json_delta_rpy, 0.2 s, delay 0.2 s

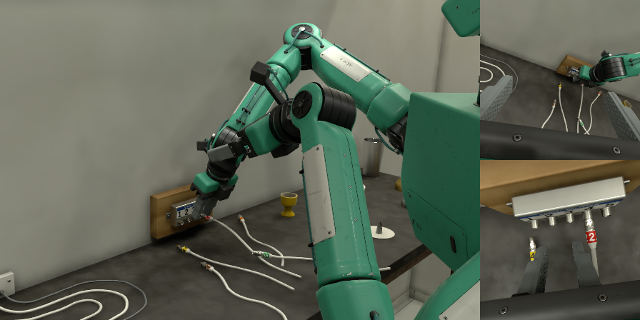R 541 -417 93, 28 -32 -91, -76 -65 -1, 30. L 515 -9 380, 44 -81 -39, -76 -56 31, 110. Camera 660 935 605, -15 -95 -26, -99 14 4

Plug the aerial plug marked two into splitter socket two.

{"right": {"position": {"x": -3.9, "y": -10.5, "z": -13.2}}, "left": {"position": {"x": 0.0, "y": -0.1, "z": 0.0}}}
